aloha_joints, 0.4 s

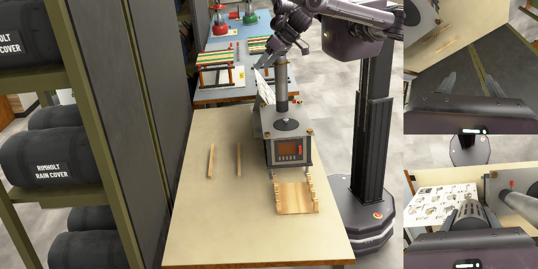R joints 125 34 -111 131 -71 21 19, 348 -102 385, 0 -1 -100, 24 97 0, 59. L joints 142 72 -118 104 -66 11 -103, 573 328 566, 63 -23 -74, 64 69 33, 70. Torso joints 842. Base. Camera 980 1650 1061, -9 -87 -48, -97 18 -14
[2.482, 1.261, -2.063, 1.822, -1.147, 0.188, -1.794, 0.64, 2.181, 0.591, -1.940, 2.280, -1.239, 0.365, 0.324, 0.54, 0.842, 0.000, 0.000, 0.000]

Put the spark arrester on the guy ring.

[2.482, 1.263, -2.064, 1.824, -1.147, 0.187, -1.794, 0.64, 2.448, 0.423, -1.935, 2.056, -1.208, 0.706, 0.201, 0.45, 0.843, 0.000, 0.000, 0.000]
